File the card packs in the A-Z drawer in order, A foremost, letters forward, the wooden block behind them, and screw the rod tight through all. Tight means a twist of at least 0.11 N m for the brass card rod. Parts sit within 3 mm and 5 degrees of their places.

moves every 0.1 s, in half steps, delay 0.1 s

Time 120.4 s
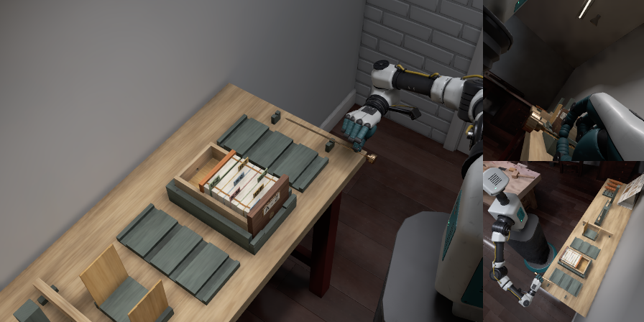C551 R563795489453558433465418454000t518538606i521551608m506545563r490543556l478542551e633746482

B475549500
B473553500
B472554500
B473552499
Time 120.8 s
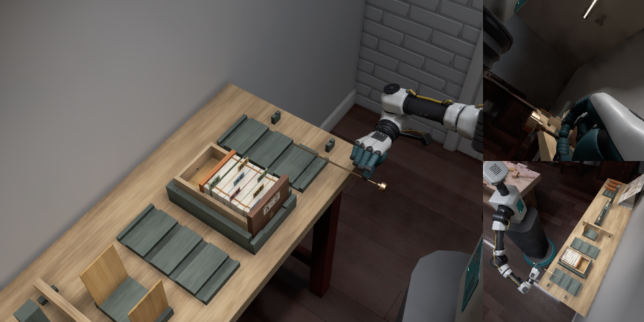C551 R566795468453558433465418454000t518538606i521551608m506545563r490543556l478542551e634746463

B474550499
B476547500
B478543500
B481537500
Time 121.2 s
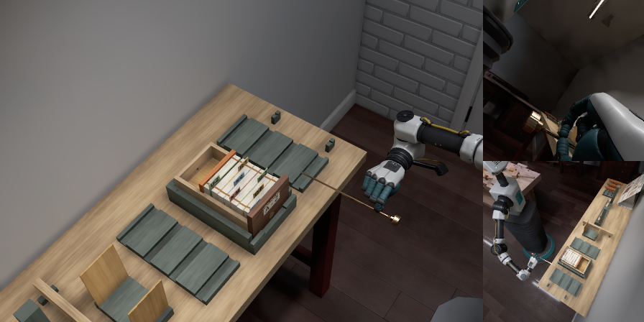C551 R569795444453558433465418454000t518538606i521551608m506545563r490543556l478542551e637746439

B484532499
B488524500
B492515500
B496507500
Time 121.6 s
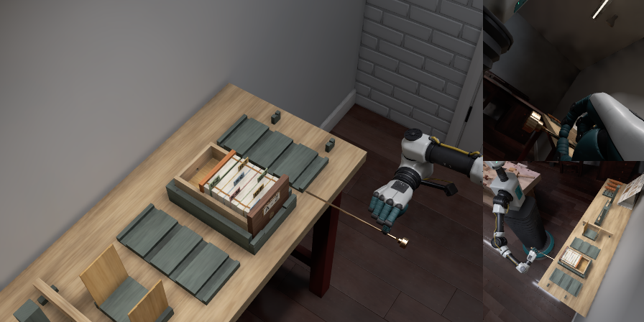C551 R571795430453558433465418454000t518538606i521551608m506545563r490543556l478542551e639746423

hold
hold
hold
R498494494
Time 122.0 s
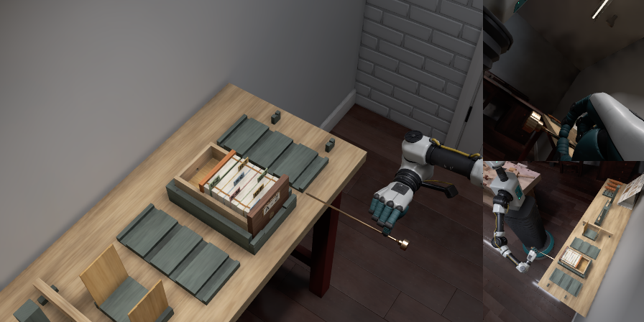C551 R571795430453557433465418454000t518538606i521551608m506545563r490543556l478542551e639746421

hold
hold
hold
hold
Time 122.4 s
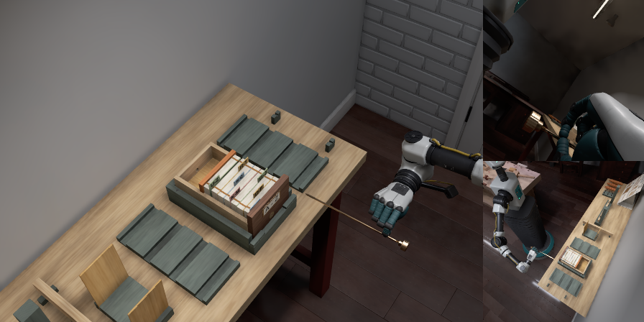C551 R571795429453558433465418454000t518538606i521551608m506545563r490543556l478542551e640746422

hold
hold
R477502474499502498500
R453510450499504498500
R433516432498504497500
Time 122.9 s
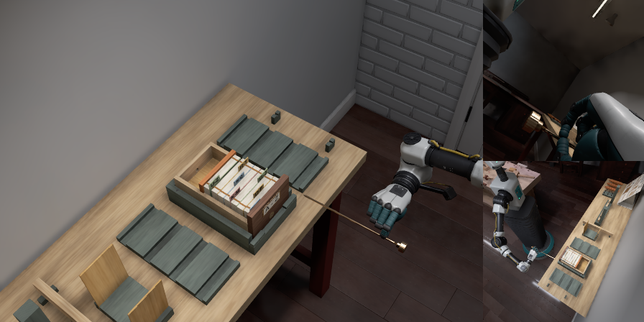C551 R569796427453558433464418455000t518538606i521551608m506545563r490543556l478542551e640747421

R424518429498506497500
R428514438
R442510455499504498500
R467504477
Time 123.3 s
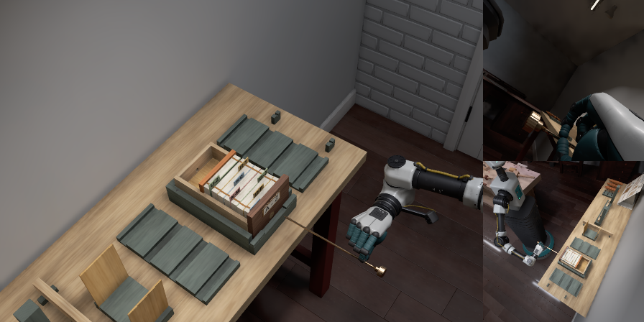C551 R554800413452557434462418457000t518538606i521551608m506545563r490543556l478542551e638755415

R486500490500502500500t503510494m500500499
hold
hold
hold
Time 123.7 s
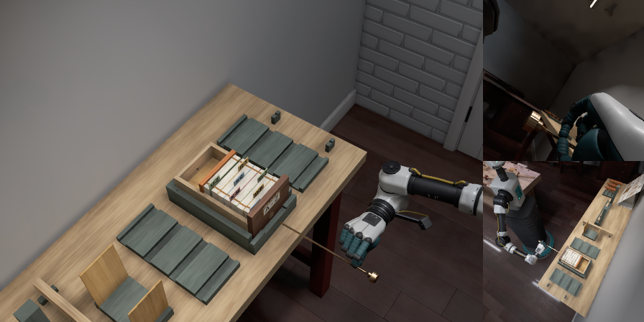C551 R552800412451557434461418458000t519538606i521551608m506545562r490543556l478542551e637756415

R498496504501500502500
R494494509502500503500
R490494510
R488496508
R487498509
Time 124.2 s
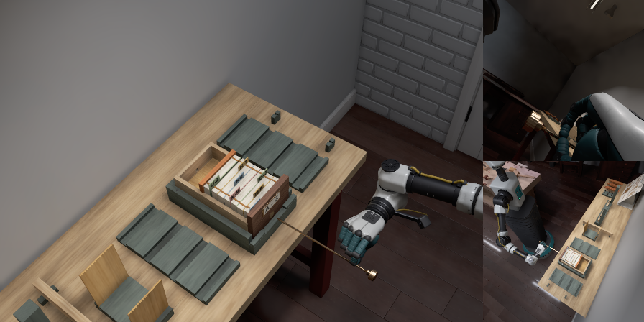C551 R551800414451557434462418457000t519538606i521551608m506545562r490543556l478542551e636756415

R485498510
R482496510
R482496510
hold
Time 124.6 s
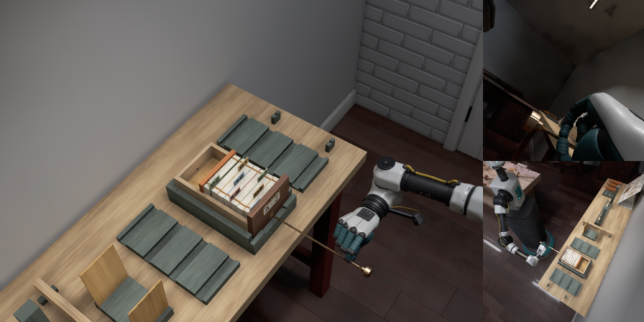C551 R548800416451557434462418457000t519538606i521551608m506545562r490543556l478542551e630758415

R496496501
hold
hold
R489496505507502495500
R479496515512502489500
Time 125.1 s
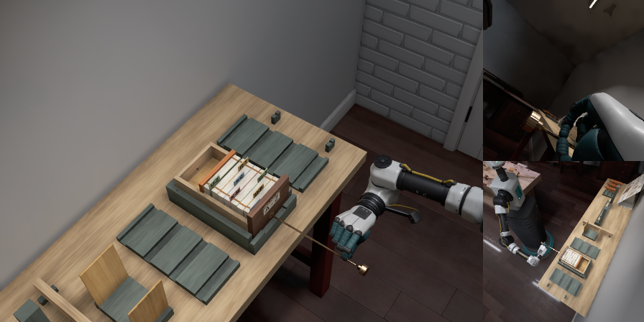C551 R546800417451557434462418457000t519538606i521551608m506545562r490543556l478542551e629758415

R465494524519500485500
R456494531522500482500
R446494535525500480500
R442494540528502478500
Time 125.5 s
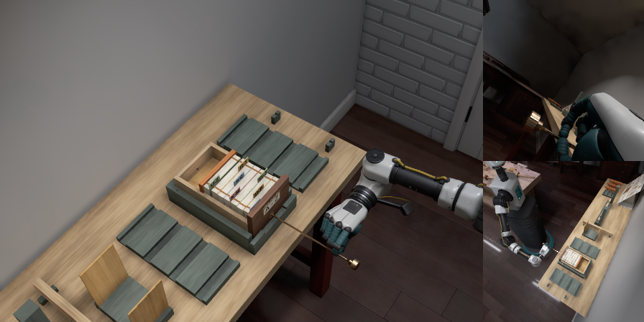C551 R541800422456568441455427449000t519538606i521551608m506545562r490543556l478542551e625757416

R439494542530500477500
R439494542532500476500
R442494540530500477500
R446494538528502478500
